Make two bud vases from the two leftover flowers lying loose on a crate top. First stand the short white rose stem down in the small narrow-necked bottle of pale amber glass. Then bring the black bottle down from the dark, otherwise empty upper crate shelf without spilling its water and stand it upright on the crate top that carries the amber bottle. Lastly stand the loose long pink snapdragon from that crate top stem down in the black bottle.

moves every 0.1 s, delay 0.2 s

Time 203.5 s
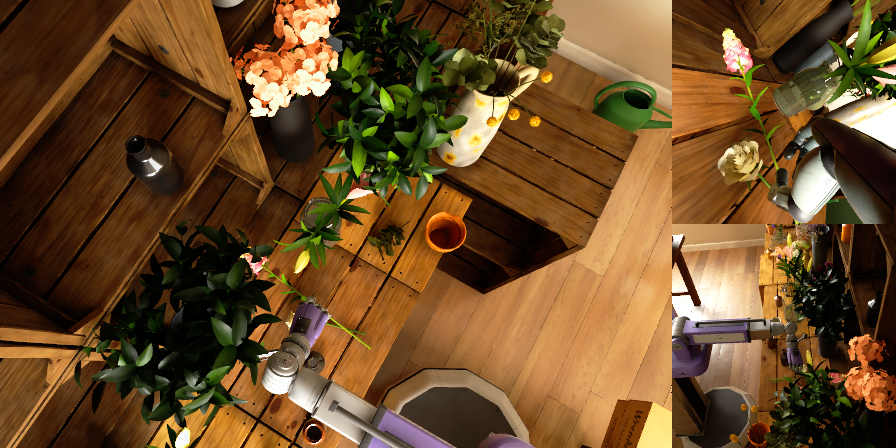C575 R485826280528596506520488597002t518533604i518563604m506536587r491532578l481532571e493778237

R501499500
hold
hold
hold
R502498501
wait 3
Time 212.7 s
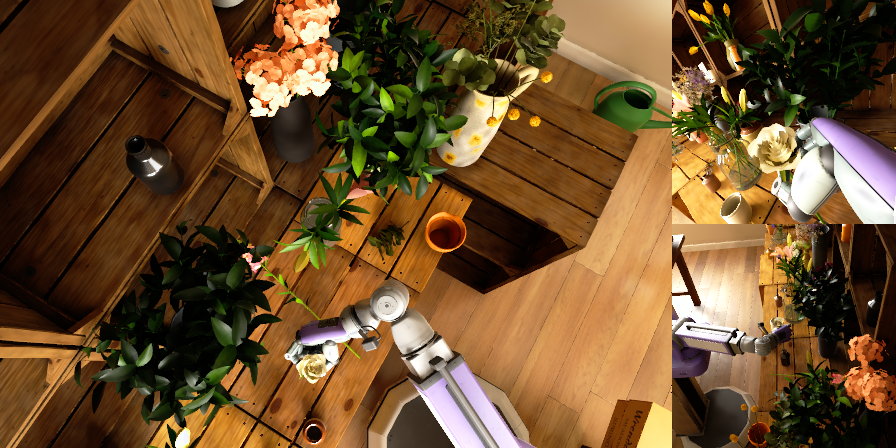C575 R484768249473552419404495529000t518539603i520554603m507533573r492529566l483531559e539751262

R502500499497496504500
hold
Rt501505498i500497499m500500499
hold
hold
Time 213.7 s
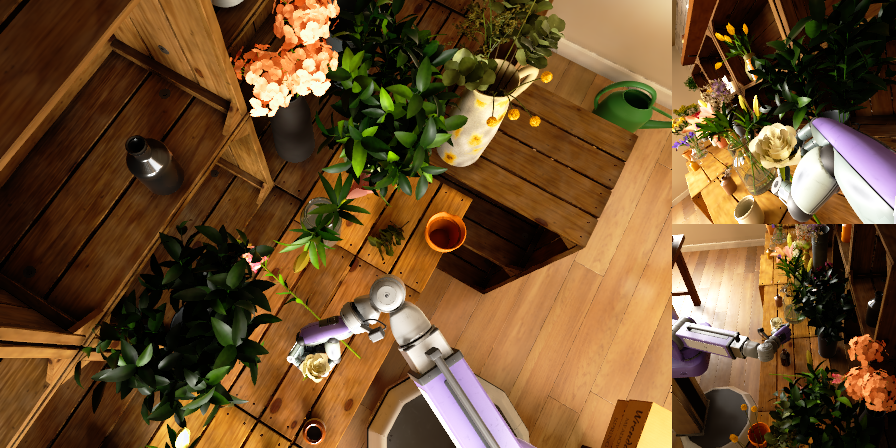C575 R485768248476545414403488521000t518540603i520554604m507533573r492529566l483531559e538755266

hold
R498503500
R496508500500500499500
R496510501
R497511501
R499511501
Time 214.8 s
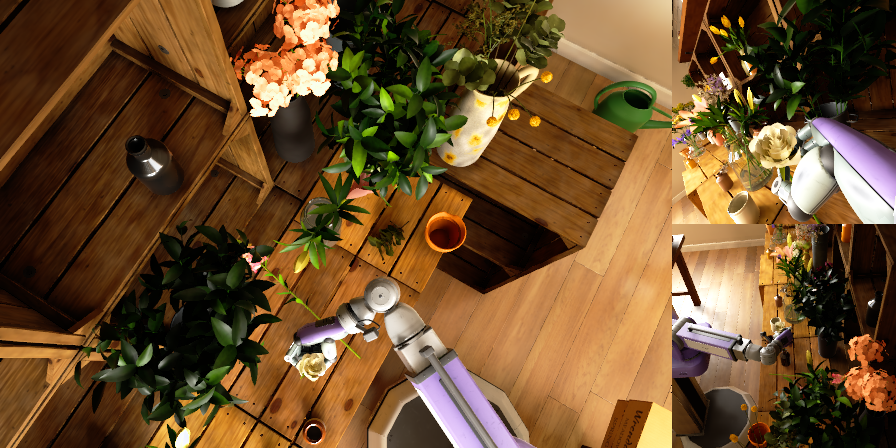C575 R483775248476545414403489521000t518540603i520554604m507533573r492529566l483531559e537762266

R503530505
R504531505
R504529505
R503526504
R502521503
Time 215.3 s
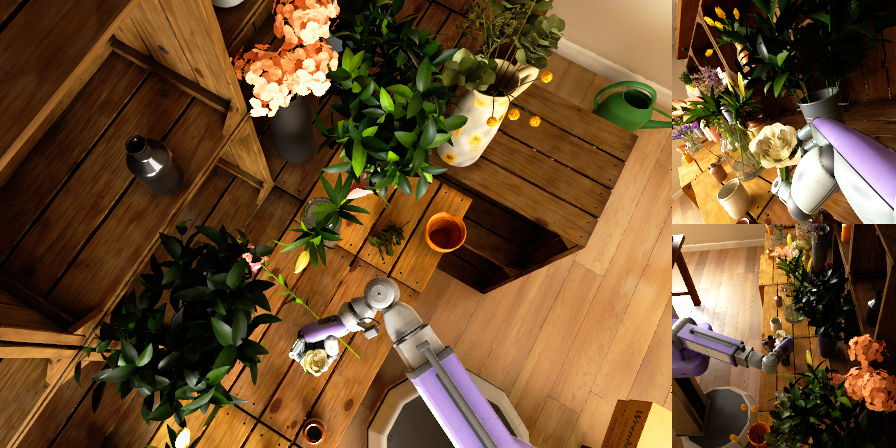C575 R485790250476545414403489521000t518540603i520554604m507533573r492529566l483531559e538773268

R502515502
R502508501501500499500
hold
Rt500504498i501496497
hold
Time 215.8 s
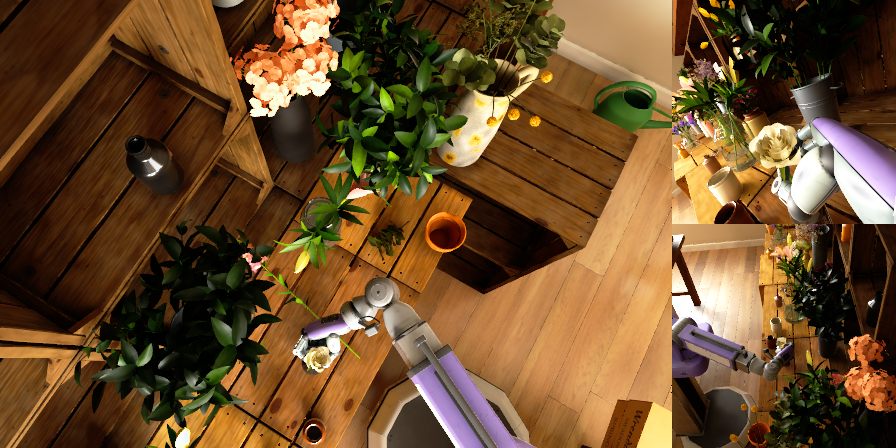C575 R486800252476545414403490521000t518540603i520554604m507533573r492529566l483531559e538781270

Rt500503498i500497498
Rt501501500i500499500r500500499l501500500
R501499501t501500500i500500501r499500500l501500500
R501499502t500499500i500501500r499500500l500500501
R501499502i500501500r499500500l500500501
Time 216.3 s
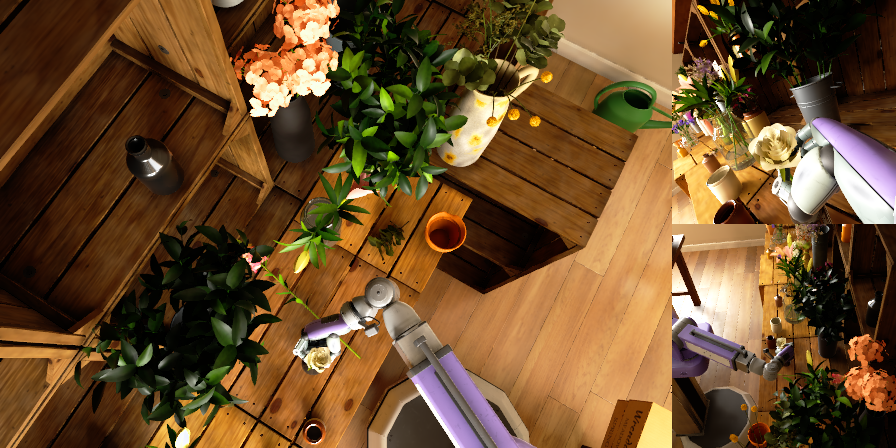C575 R486800252477546414403490521000t517539604i519554604m507533573r492529566l483531559e538781269

R501499502t500499500i500501500r500500499l500500501
R501499502t500497500i499503500r501500499l501500500
R502499504t500492500i499509501m500501504r500500503l501500502
R503499507t500490501i498510501r500502505l500501505
R504499513t499489501i498511501m500500508r499501506
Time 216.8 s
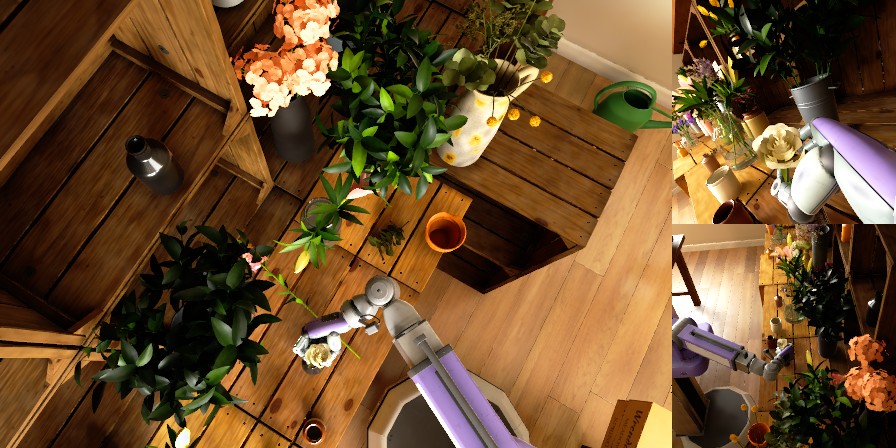C575 R486800253477546414403490521000t518538604i519556604m507533573r492529567l482530559e538781270

R505498518t499490501i499510500m499501506r499502505
R507498524t499490502i499510500m499501504l500500505
R508498526t499491502i499509499m500501503r500501503l500500505
R508498524t499495501m500502506l500501502
R506497519t500499500r500500502l500501502
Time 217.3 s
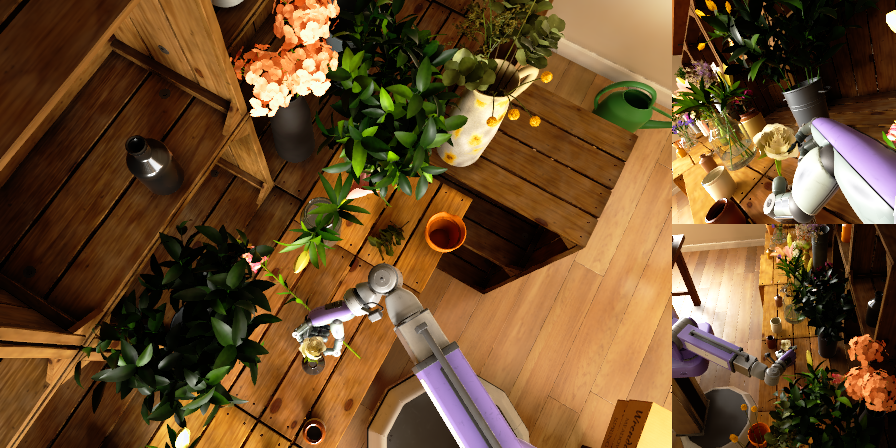C575 R488799261476546414403490521017t517522605i517573606m506534581r491531574l482531564e539780278

R503498510l500501502
R502499503
Rr500500501l500501502
hold
Ri500500501
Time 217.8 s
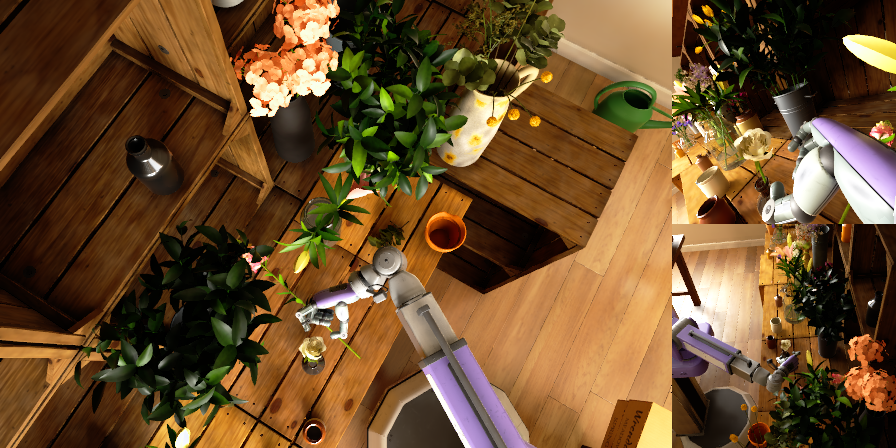C575 R490799269476546414403490521025t516518606i516579605m506536587r491532577l482532569e541780285

Rt500498503i500503505m500502504r500500501
Rt501492510i501511512m498514520r499503514l500501505
Rt501482514i502520514m498534533r497520535l497512524
Rt499477512i504521509m498553531r496554542l492539535
Rt498481506i504513502m499550517r497569527l490560525
Rt499489502i503506499r499553508l493556506
Rm500520499r501523498
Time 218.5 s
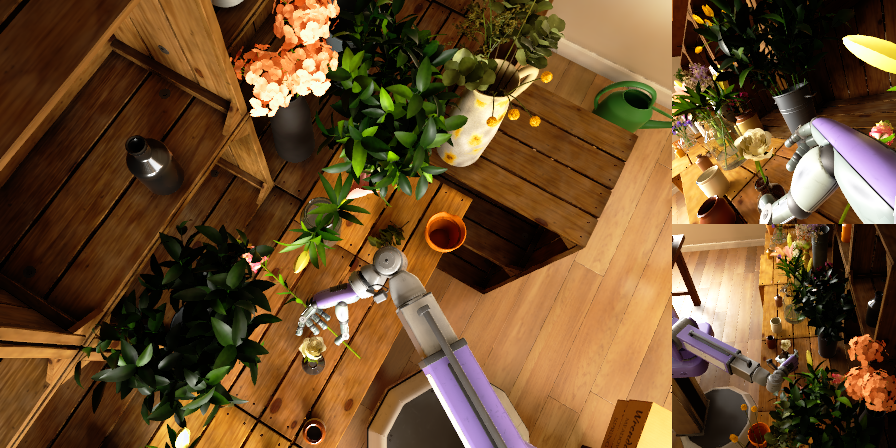C575 R490799269477546414403490521066t517501620i518598620m504567619r488551612l478544593e541780285

Rr500509497l500513494
R500498500500501500500t499502500i500499501m500503500r500502499l500503498
R500491502499504500500t499503500m500498500r500500499
R501482505499508499500t500513502i500494502m500494501
R504470505499513498500t500501500i500498501m500499500
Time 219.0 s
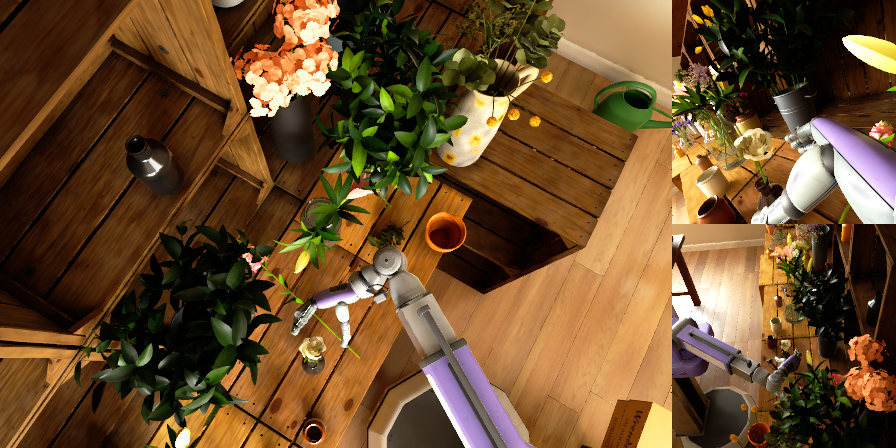C575 R490799269476546414403490521093t516491622i521604619m504604623r488603620l472600599e541780285

R507461503499516497500t500509501i500495501m500498500
R511453501498518497500t500495499i500501500m500502500l501498501
R513450501498518497500
R513448505497519498500m500502500
R510447510497519498500i500501500
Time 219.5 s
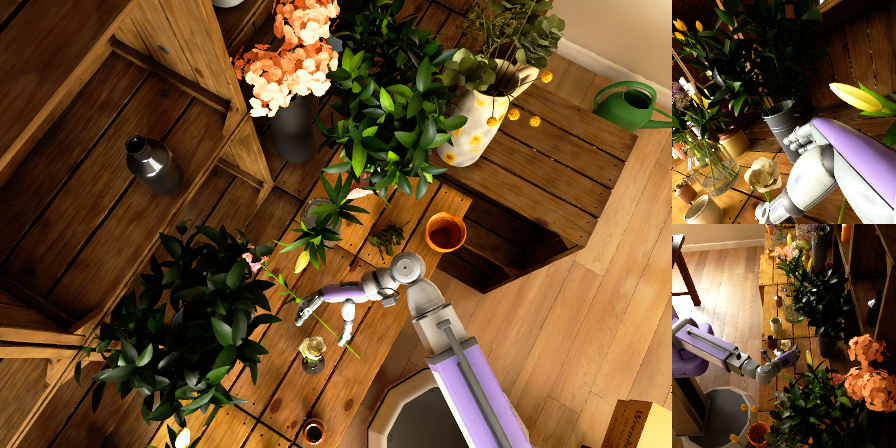C575 R492782271459546421410494544085t515499623i521598621m504600623r488602619l472599599e549765277

R505449517498519498500
R499451522498519499500
R493454527498519500500
R488456530498519500500
R483459532499518500500
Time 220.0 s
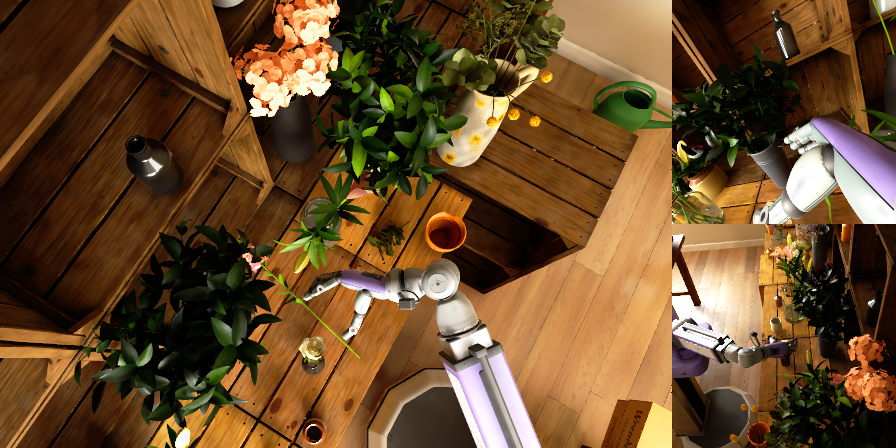C575 R495758277439546436428500569093t515494622i521601620m504602623r488602619l472598600e557743269

R480462533500517500500
R477463533500517501500
R474464532500516501500
R472464532500515501500
R471466531500514501500
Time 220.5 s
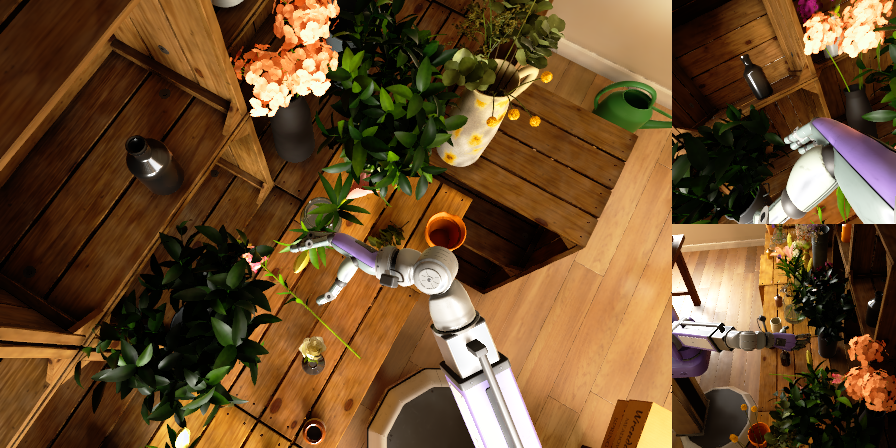C575 R487737294422545457453502588093t515494622i521601620m504602623r488602619l472598600e550725271

R469466530500514501500
R466468529500514501500
R464470528500514501500
R462471528500514501500
R460475527501514501500
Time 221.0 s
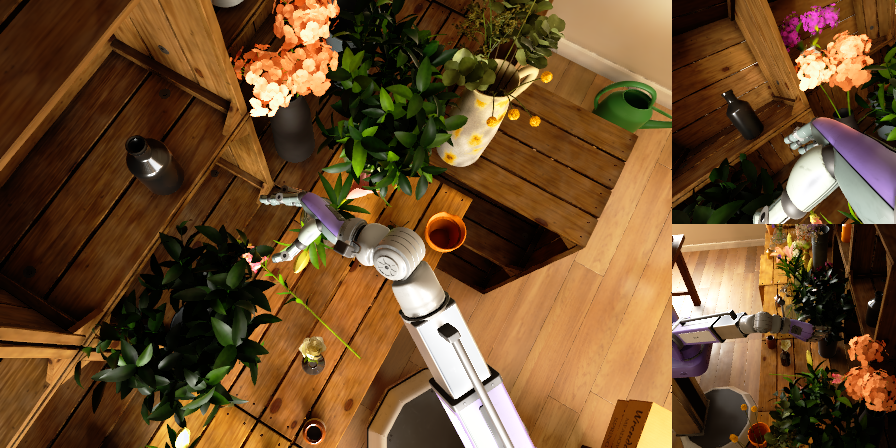C575 R472719310413544478477502597093t515494622i521601620m504602623r488602619l472598600e533710276

R458478527501515501500
R457482524501515501500
R457485522502515501500
R463490517502513501500
R470494512501511501500
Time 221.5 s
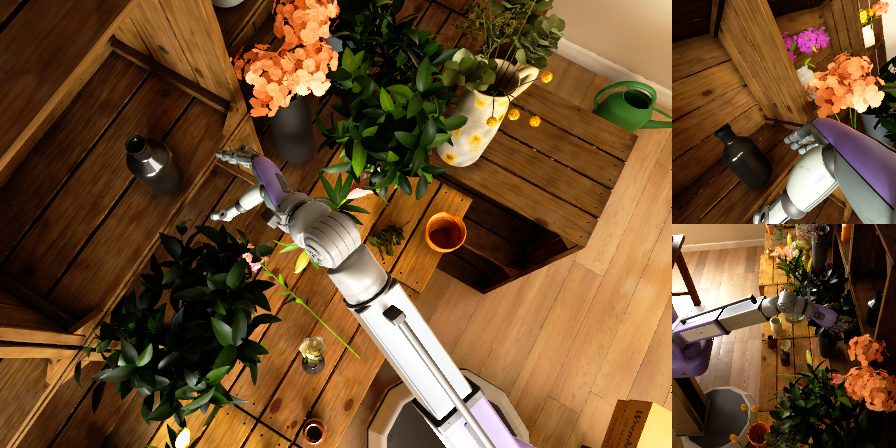C575 R451705325410543501501502600093t515494622i521601620m504602623r488602619l472598600e509698281

R483498506
hold
hold
hold
R501499499
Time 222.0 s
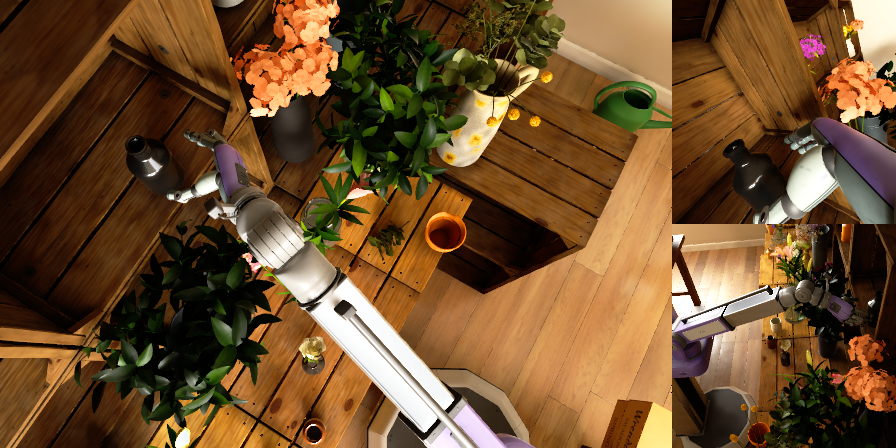C575 R436702333411542517518500598093t515494622i521601620m504602623r488602619l472598600e493695281

R500499500
R495502501
R489506503
R481508505
R477509506
R477509505
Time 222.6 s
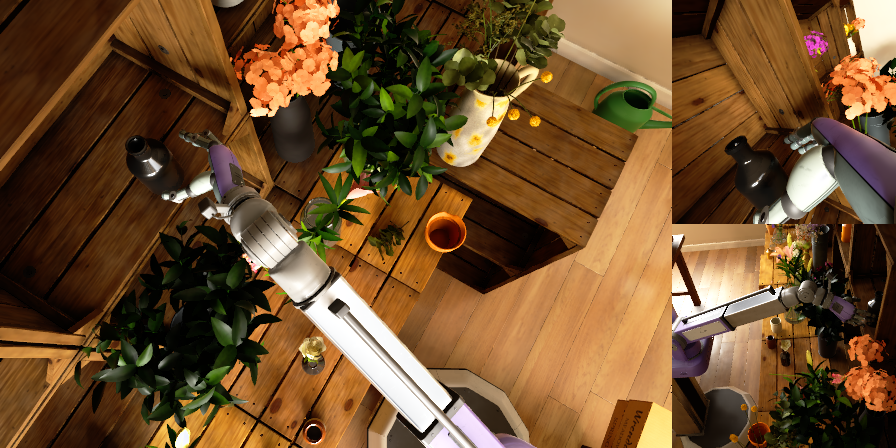C575 R433703333411542517518500598093t515494622i521601620m504602623r488602619l472598600e491697281

R479507503
R484505502
R489503502
hold
R500499500
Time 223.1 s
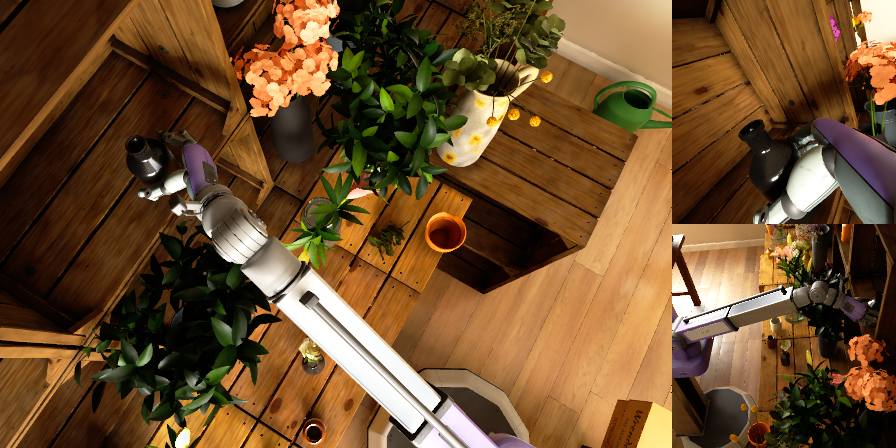C575 R421708336411542517518500598093t515494622i521601620m504602623r488602619l472598600e480700284

hold
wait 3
R502498499
R503498499
R503498500
R502498500
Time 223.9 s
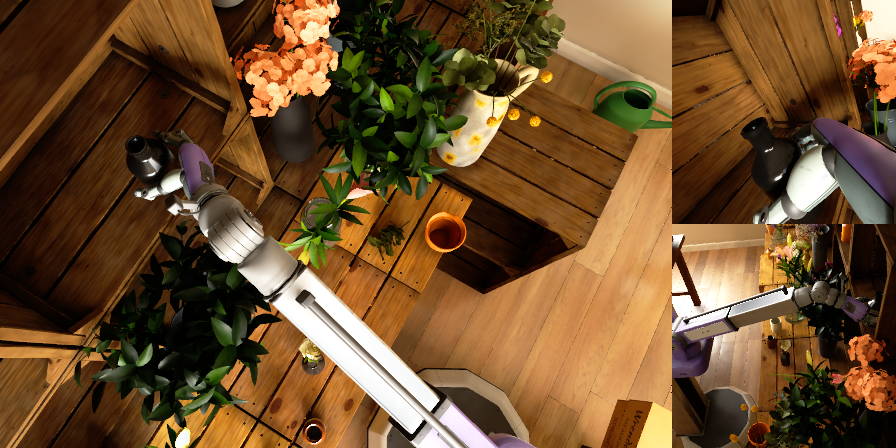C575 R420708336411542517518500598093t515494622i521601620m504602623r488602619l472598600e479700285

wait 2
Rt500502500i500497501m500498500r500497500l500502500
Rt500503500i500496502m500496500r500495500l500501500
Ri500496501
Rt500503499i500495501m500496499r500495500l500498501
Rt500503499i500495501m500496499r500495500l500497502
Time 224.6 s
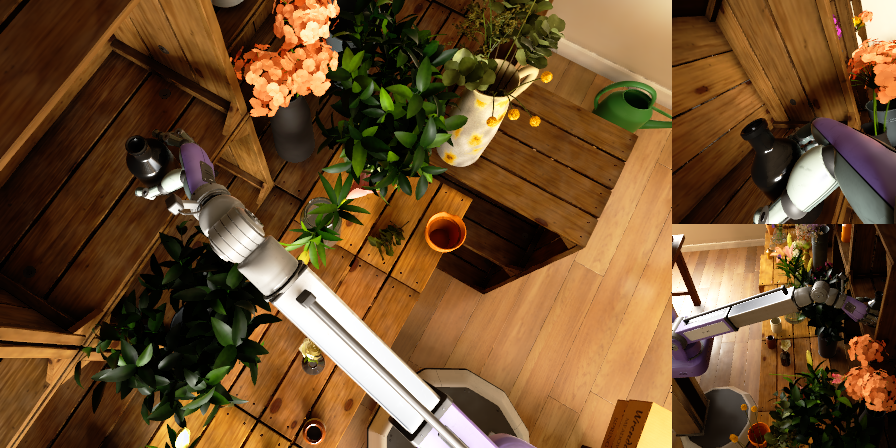C575 R420708336411542517518500598089t515495622i521598621m504601623r488599620l472599600e479700285

Rt500504500m500495500r500495500
Rt499505500m500494500r500495500l500498501
Ri500495501m500494500r500495500l500497501
Rt500504500i500492501m500495500r500495500l500496502
Rt500504500i500490501m500495500r500495500l500498501
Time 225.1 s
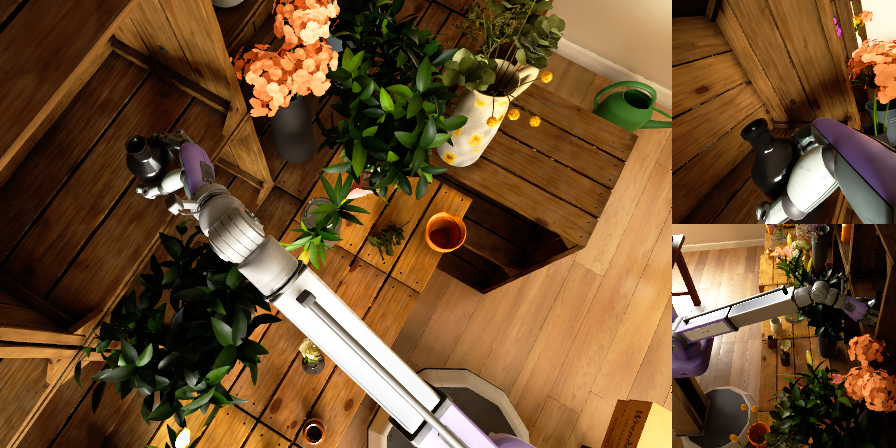C575 R420708336411542517518500598077t515500622i521592622m504594623r488592620l472596601e479700285

Rt500504500i500497500m500495500r500495500
Ri500499500m500495500r500495500l500498501
Rt500501500i500497500m500500501r500495500l500495502
Rt501517499i500487501m500495500r500498500l500493503
Rt502534495i500478500m500490499r500496500l500492503
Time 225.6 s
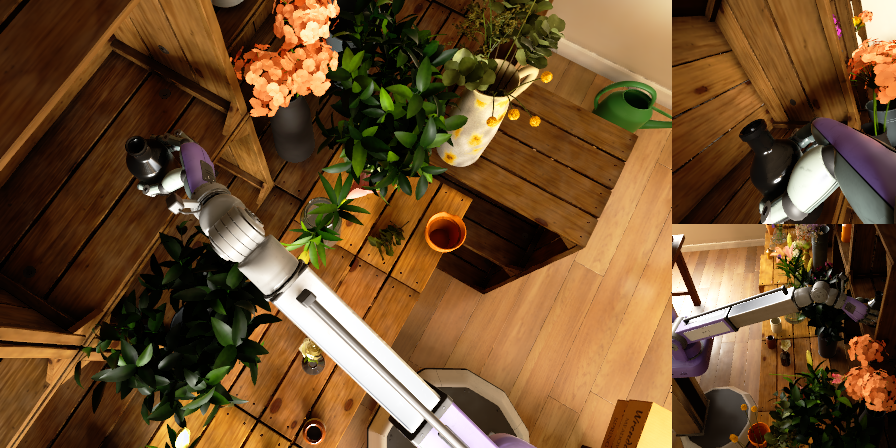C575 R421708336411542517518500598068t515505622i521588623m504587623r488585620l472593603e479700285

Rt503546488i499473498m500486498r500494500
hold
Rt503546487i499471497m501485498r500494500l500497501
hold
hold
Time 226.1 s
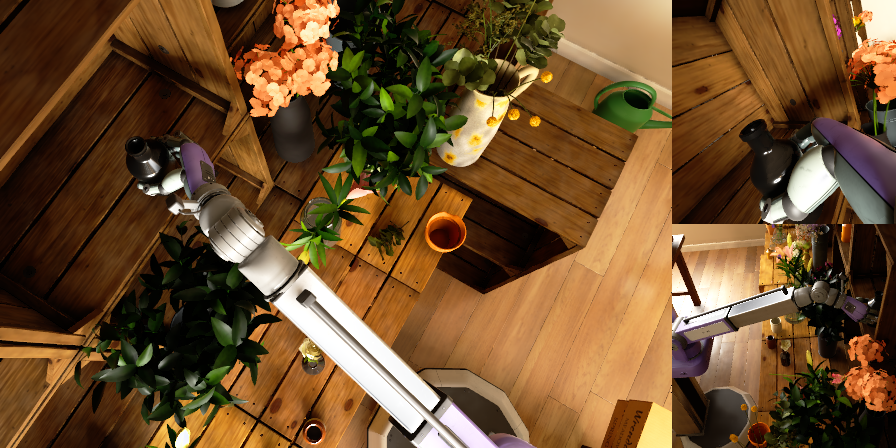C575 R421708336411542517518500598064t515507622i521586623m503586623r487584620l472583606e479700285

hold
R502495499
R503491499
R506487499501501500500
R510486498
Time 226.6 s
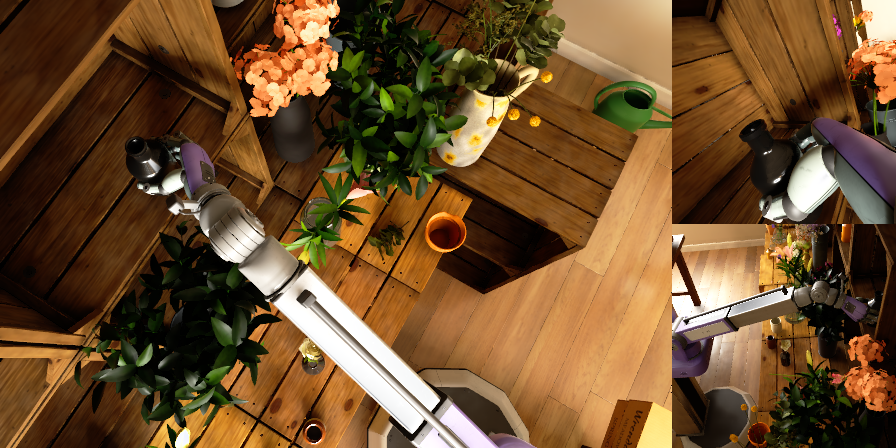C575 R421708336411542517518500598064t516507623i521586623m504586623r487584620l472581607e479700285

R511488497500500500500
R509491498
R506494499
hold
hold
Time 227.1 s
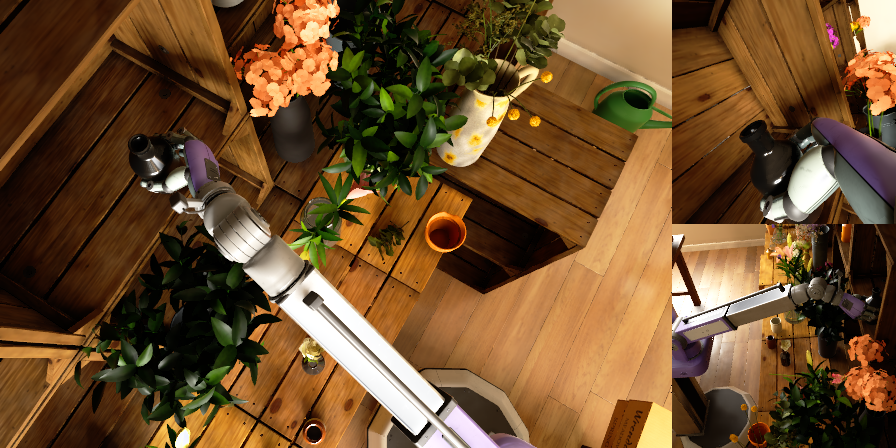C575 R424703335411542517519500598064t514507623i521586623m504586623r487585620l472581607e482696284

hold
R512495497500498500500
R523493493500495500500
R537492490500492500500
R543494488500491500500
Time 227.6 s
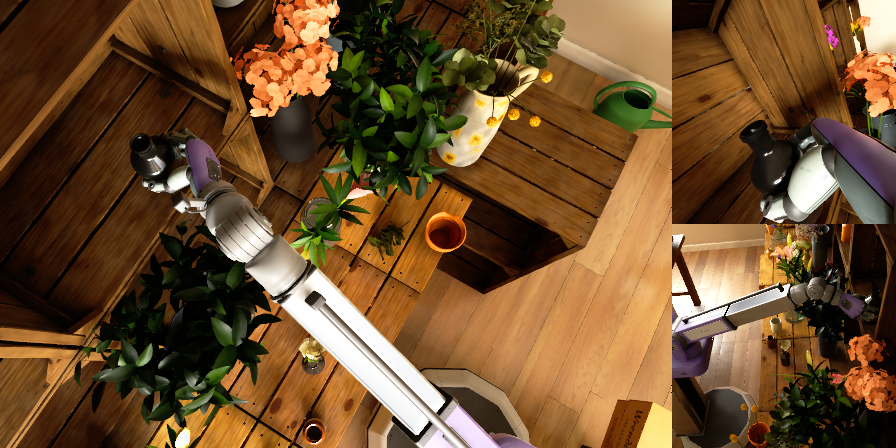C575 R425702335411542516518500598064t515507623i521586623m504586623r487585620l472581607e484695284

R549498488500491500500
R550503488500490500500
R550509488500490500500
R549514488500490500500
R547519487500490500500
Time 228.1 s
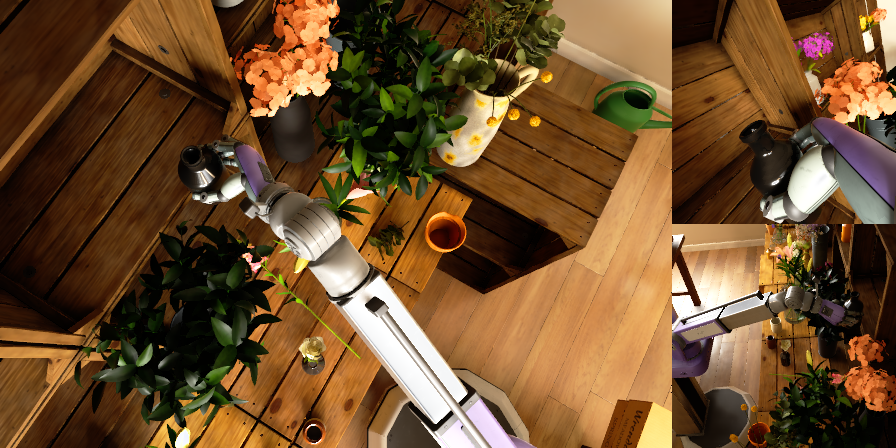C575 R447701329409542503503500600064t514507623i521586623m504586623r487585620l472581607e508696283

R545522487500490500500
R542525486500490500500
R541527484500490500500
R540528480500490499500
R538527477500490499500
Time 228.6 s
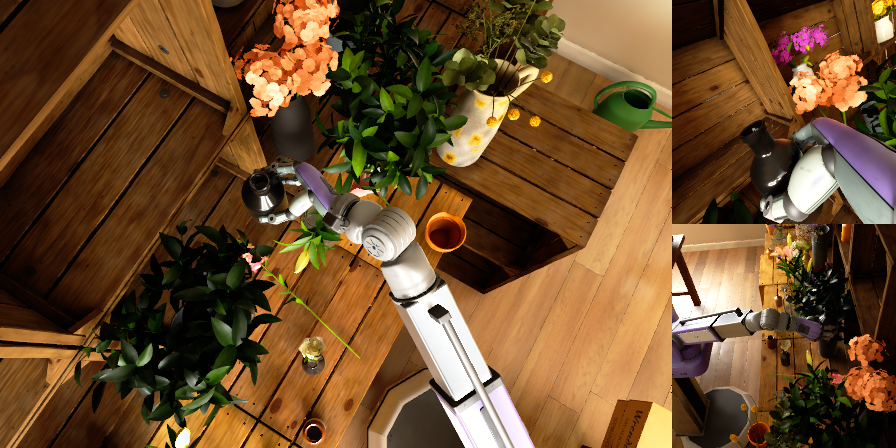C575 R470712322410542487485499599064t514507623i521586623m504586623r487585620l472581607e533706282

R535528475500490500500
R533529474499490500500
R532530473499489499500
R530531473500489499500
R528535475500489500500
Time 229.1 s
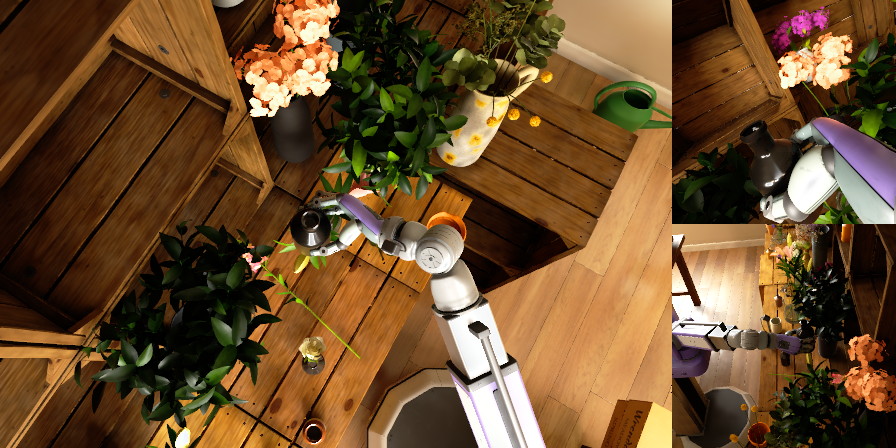C575 R489727310414542472469499595064t514507623i521585623m504586623r487585620l472581607e552720277

R525538478500489500500
R523541482500489499500
R521544486500489499500
R519546489499490499500
R518547492499491499500
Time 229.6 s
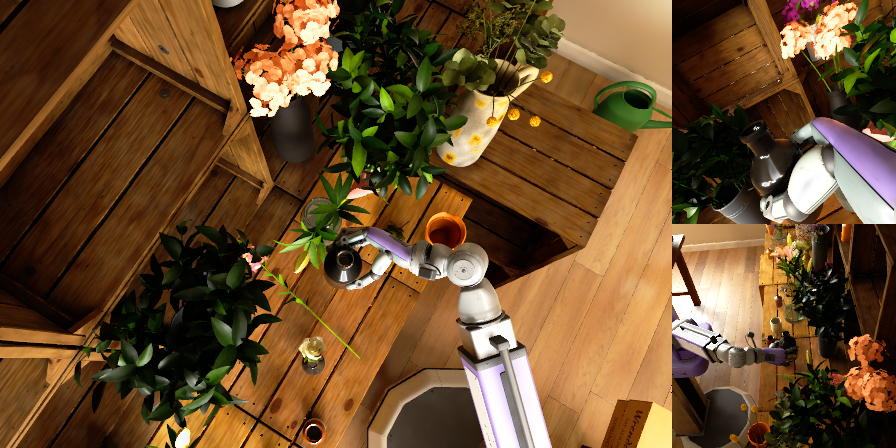C575 R503746298420542457452499588064t514507623i521585623m504586623r487585620l472581607e565737273

R517548493500491499500
R516548494500491499500
R514548493500492499500
R513547492500493500500
R513547491500493499500
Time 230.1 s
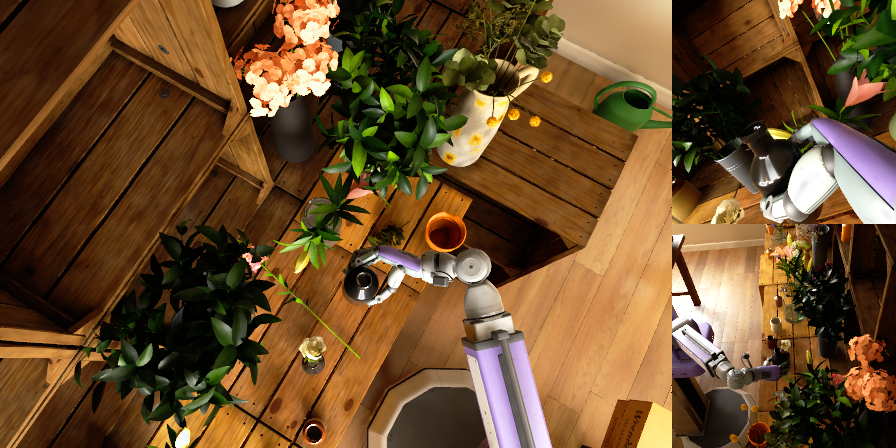C575 R513772293429542444438500578064t514507623i521585623m504586623r487585620l472581607e572757276

R513547491501492499500
R512548492501492499500
R509548493500493499500t505546485m500485497r501493500
R506543495500494499500
R504536497
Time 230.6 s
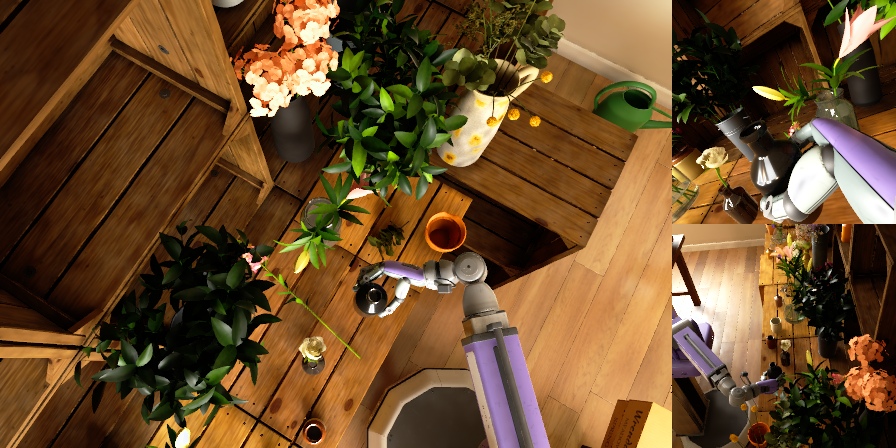C575 R519794289436542436429499570064t514507623i521585623m504586623r487585620l472581607e577778278

R503527498501498499500
R501517499
R501511500
R501508500
R501504500
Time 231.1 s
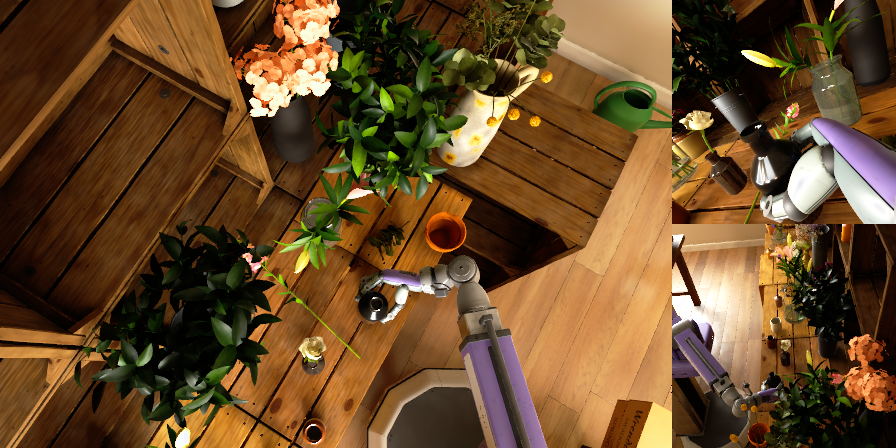C575 R521815287441542431424499565064t514507623i520586623m503586623r487585620l472581607e577792280

hold
hold
hold
hold
R499499500
